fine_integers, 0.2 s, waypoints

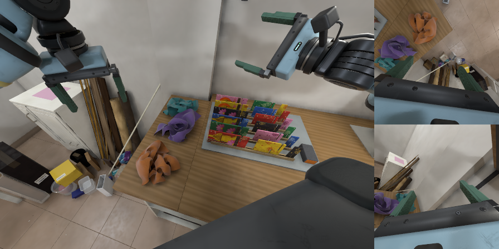R 511 -328 389, 93 36 -3, 25 -58 78, 110. L 540 87 285, 0 0 -100, 0 100 0, 110. Base. Camera 190 -27 507, 64 -23 -73, -34 -94 0
51126,-32811,38907,16377,11982,19055,11000,53974,8678,28477,-15,-31413,-2,11000,0,0,0

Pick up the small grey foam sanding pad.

50607,-37429,33843,20925,8973,17711,11000,53983,8673,28474,-15,-31413,-10,11000,-4,7,-1
